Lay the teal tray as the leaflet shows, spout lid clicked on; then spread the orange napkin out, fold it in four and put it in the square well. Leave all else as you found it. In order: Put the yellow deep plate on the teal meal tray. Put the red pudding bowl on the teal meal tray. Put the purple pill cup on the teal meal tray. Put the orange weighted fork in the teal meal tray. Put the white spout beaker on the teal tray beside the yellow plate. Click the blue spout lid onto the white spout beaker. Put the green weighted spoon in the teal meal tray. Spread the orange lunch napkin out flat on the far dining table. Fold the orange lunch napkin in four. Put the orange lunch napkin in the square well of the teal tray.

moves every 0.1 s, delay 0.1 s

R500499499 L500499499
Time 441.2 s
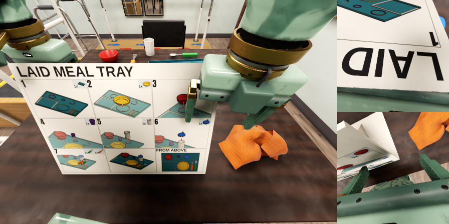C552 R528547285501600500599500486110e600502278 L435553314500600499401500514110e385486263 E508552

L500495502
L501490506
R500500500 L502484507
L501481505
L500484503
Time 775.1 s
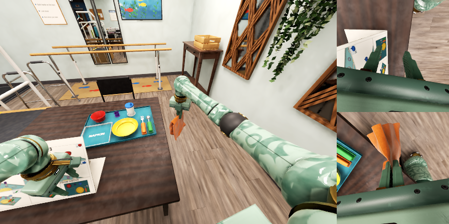C540 R521612380500600499593500463003e561568321 L414614288500600500496500400046e373564228 E482540

R500500500500501500500
R500500499500501500500
hold
hold
hold
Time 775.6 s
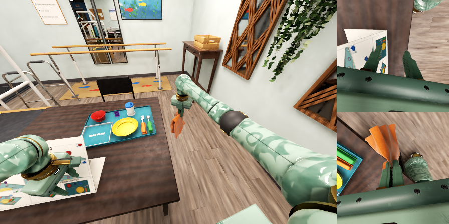C540 R521612381500600500592500462003e561568321 L414614288500600500496500400046e373564228 E482540

hold
hold
B501501501
B503505507
B508510515
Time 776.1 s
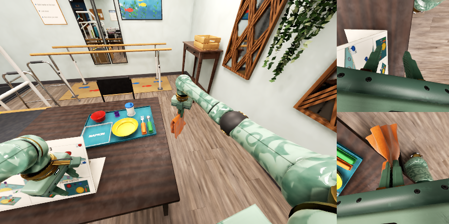C540 R521612381500600500592500462003e560568321 L414614288500600500496500400046e373564227 E482540

B513517525
B517523533
B520528539
B522530543
B523532546
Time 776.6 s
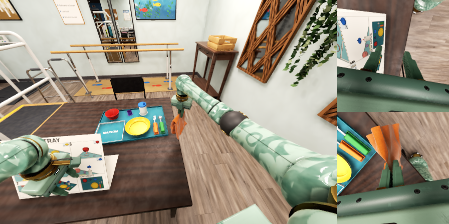C540 R521612380500600500592500462003e561568321 L414614288500600500496500400046e373564228 E482540

B523533548
B523532546
B522530543
B519527538
B515521531
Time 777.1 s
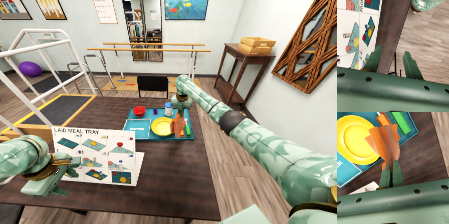C540 R521612380500600500592500462003e559568322 L414614288500600500496500400046e372564226 E482540

B511515522
B507509513
B503504505
B503502504
B506502508
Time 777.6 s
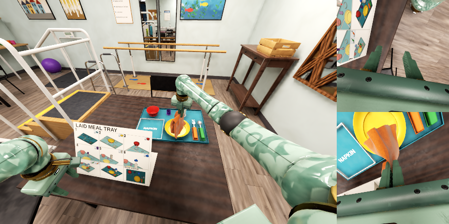C540 R521612381500600500592500462003e561568321 L414614288500600500496500400046e373564228 E482540

B511504513
B515506518
B518507522
B520508526
B523509529
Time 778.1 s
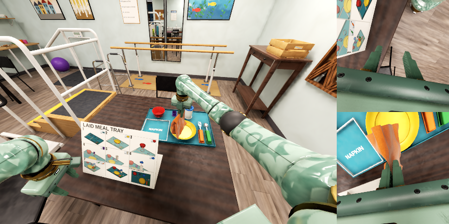C540 R521612380500600500592500462003e560568322 L414614288500600500496500400046e373564227 E482540

B525511531
B526511533
B526511534
B526511534
B526511532
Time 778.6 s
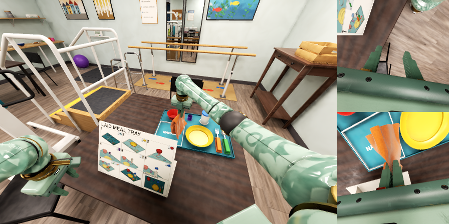C540 R521612380500600500592500462003e559568323 L414614288500600500496500400046e372564227 E482540

B525510531
B523510529
B520509526
B517507522
B514505518
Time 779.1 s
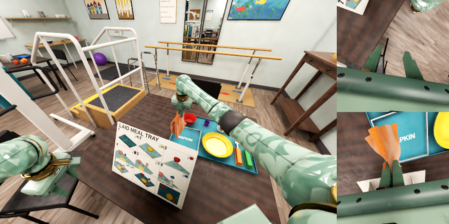C540 R521612380500600500592500462003e560568322 L414614288500600500496500400046e373564227 E482540

B510504513
B506503508
hold
hold
hold
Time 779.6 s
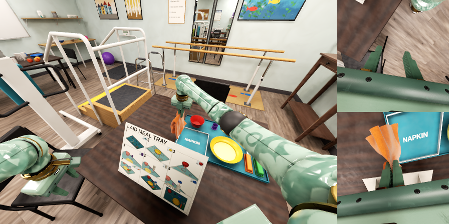C540 R521612381500600500592500462003e562568321 L414614288500600500496500400046e374564228 E482540

hold
hold
hold
hold
hold
